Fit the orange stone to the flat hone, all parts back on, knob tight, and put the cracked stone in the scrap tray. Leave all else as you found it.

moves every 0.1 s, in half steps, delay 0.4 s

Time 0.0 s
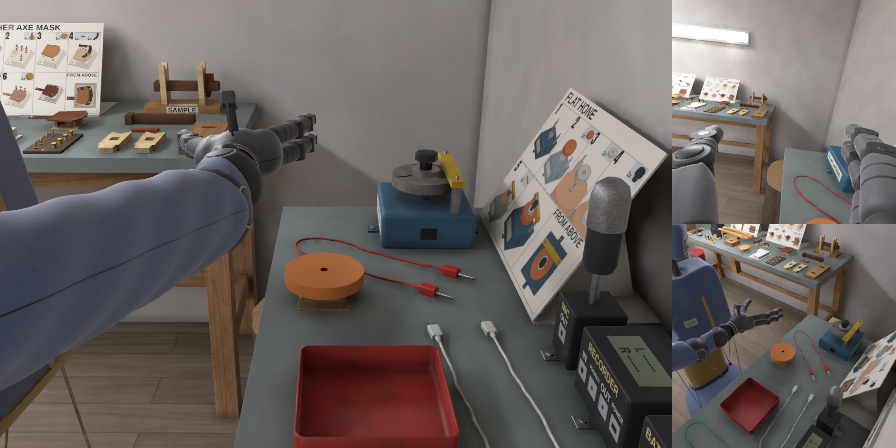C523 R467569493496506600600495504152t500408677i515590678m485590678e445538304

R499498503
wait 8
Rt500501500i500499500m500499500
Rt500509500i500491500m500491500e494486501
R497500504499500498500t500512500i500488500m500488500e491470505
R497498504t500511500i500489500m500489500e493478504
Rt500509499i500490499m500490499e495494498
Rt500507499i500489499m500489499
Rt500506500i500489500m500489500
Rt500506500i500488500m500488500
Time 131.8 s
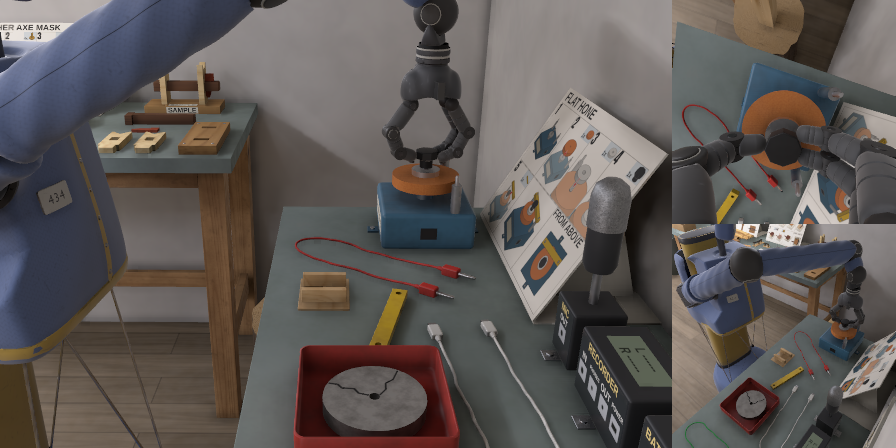C523 R542598557500600500595500531036t500467659i515524661m485527661e475506471

R497496504500398500500t500503498e478470518
R499498503502396499500
R498496501502396499500i500499500e474468520
R498498501500394500500
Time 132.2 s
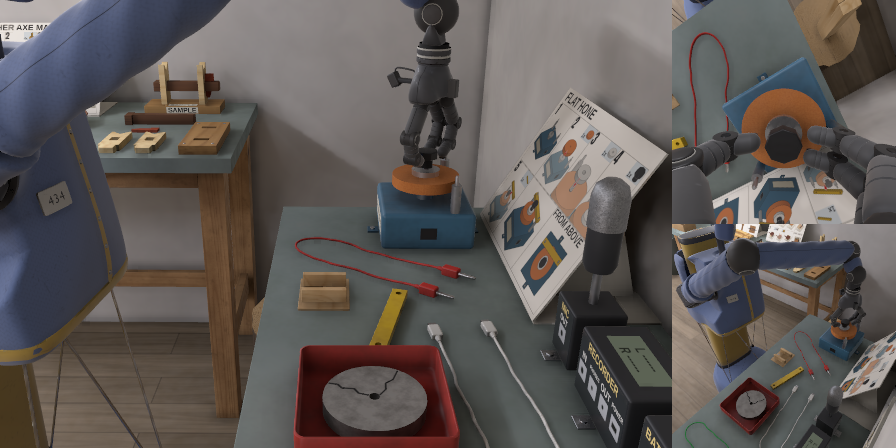C523 R543598556500600500547500588053t500461661i515537660m485535661e470499474

R498496501499394498500
R499498503500390500500
R498498501500388500500e470470529
R498498501502388499500
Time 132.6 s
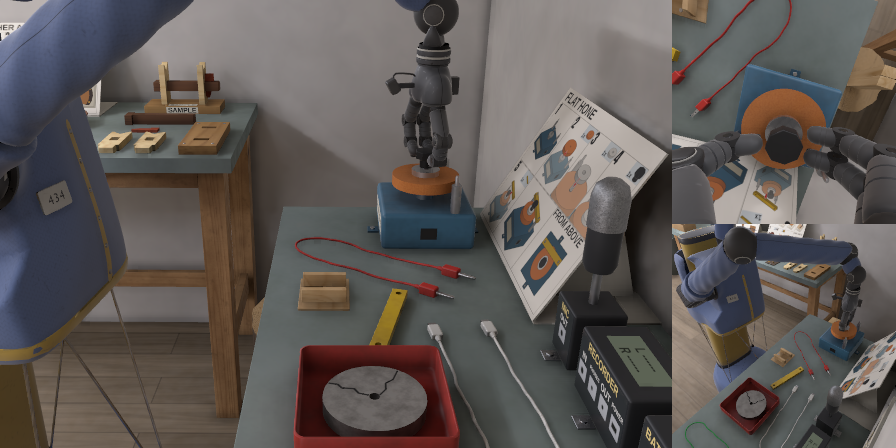C523 R542598556500600500471500596049t500464659i515535660m485535661e464492478

R499498503502390499500
R498498501500388500500e469474536
R498498501500388500500
R499496503502388499500
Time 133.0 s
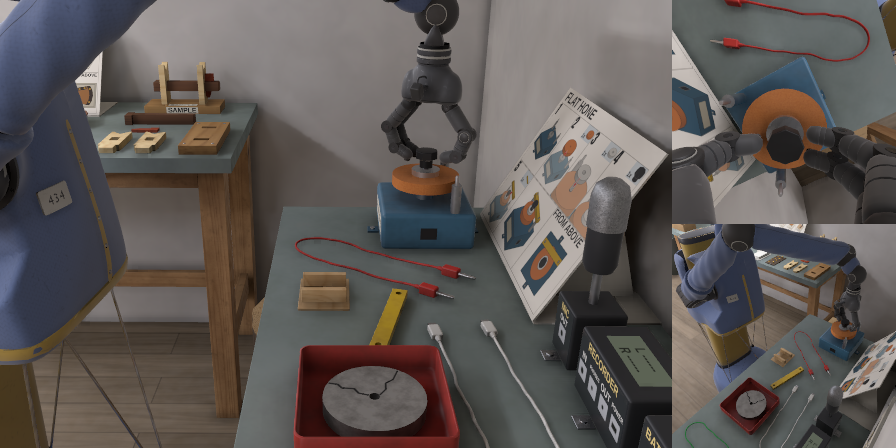C523 R542598556499600500410500543049t500464659i515535660m485535661e457485484

R498498501502392499500
R498498501502404499500
R498498501500416500500
R498498501500420500500
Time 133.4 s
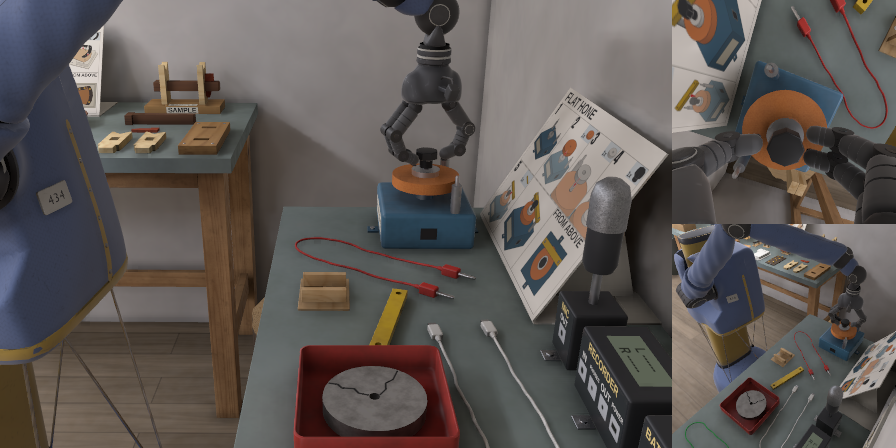C523 R542598556499600500404499472049t500464659i515535660m485535661e450478491

R498498501502422499500e497502508
R498496501502420499500e509506491
R499498498500420500500e509506495
R498498501500420500500e505504504
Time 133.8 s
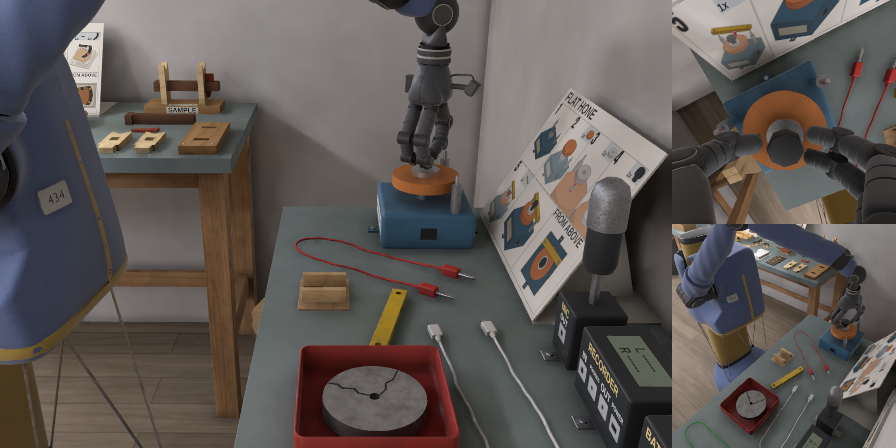C523 R542598556500600500458500409049t500464659i515535660m485535661e444475497

R497498504500422500500e504504503
R497496504500420500500e507506496
R498496501500420500500e506504499
R498498501500426500500e506506499
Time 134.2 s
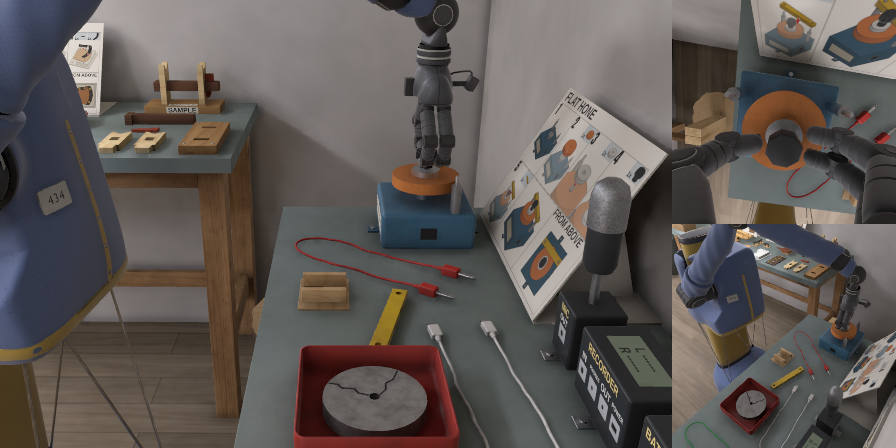C523 R543598556500600500517500401049t500464659i515535660m485535661e443474498

R498498501500454500500
R498498501500484500500
hold
hold
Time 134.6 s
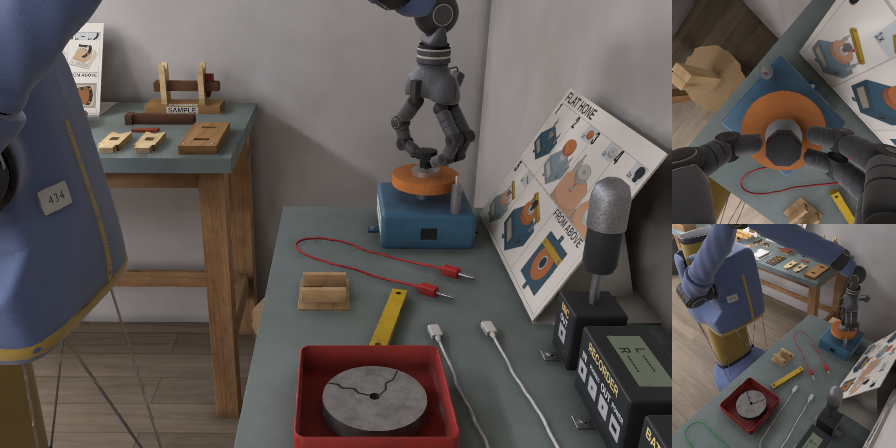C523 R542598556500600500569500428049t500464659i515535660m485535661e443474498

Rt500504500i500495500m500496500e512506494
Rt500505500m500495500
Ri500495500e512510489
Rt500502500i500495500m500495500
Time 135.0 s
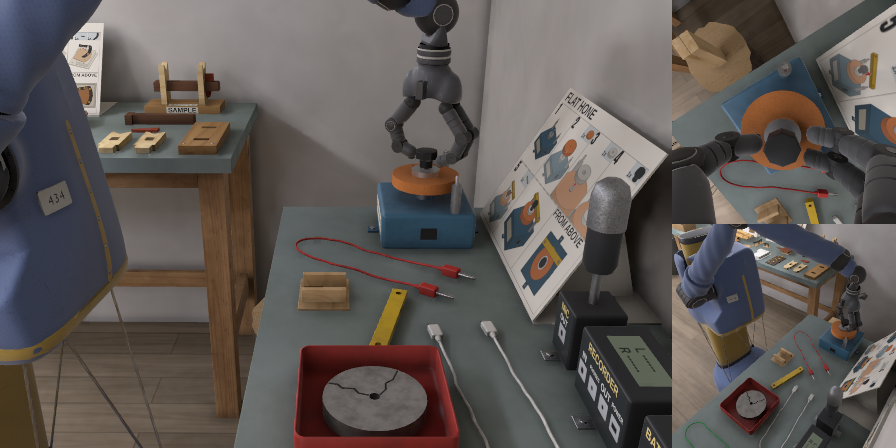C523 R542598556500600500583500444049t500464659i515535660m485535661e443474498

Ri500495500m500495500
Ri500495500m500495500
Ri500495500m500495500
R498498501500508500500i500495500m500495500
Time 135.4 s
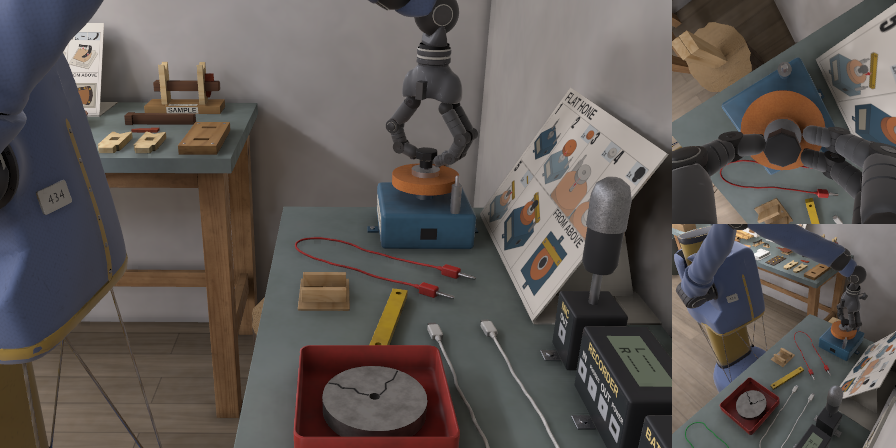C523 R542598556500600500583500444041t500467659i515531660m485531660e444475497

R498498501500546500500i500495500m500500499
R498498501500588500500i500499500m500500499
R498500501500610500500t500507497i500496498m500494497
R496498502500614500500t500513495i500492496m500488496
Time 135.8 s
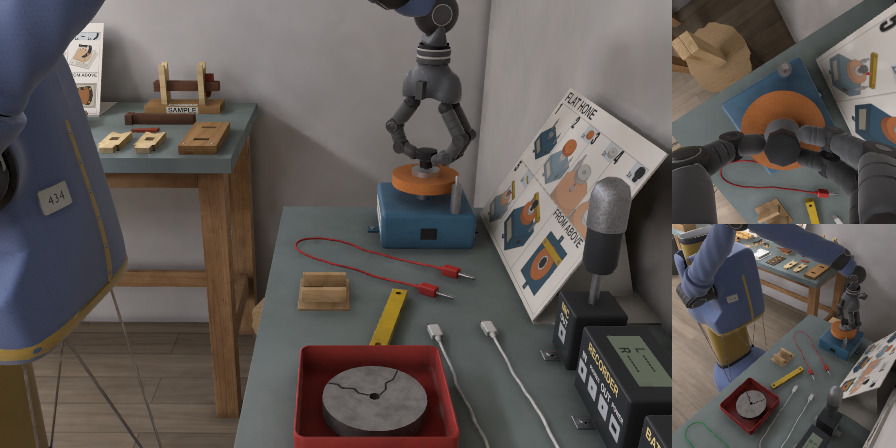C523 R542598556500600500583500444036t500467659i515526660m485526660e444475496

R496498502498612501500t500517492i500488494m500484493
R496498502498612501500t500516493m500485494
R497496504499612498500t500516493i500488495m500484494
R497496504499610498500
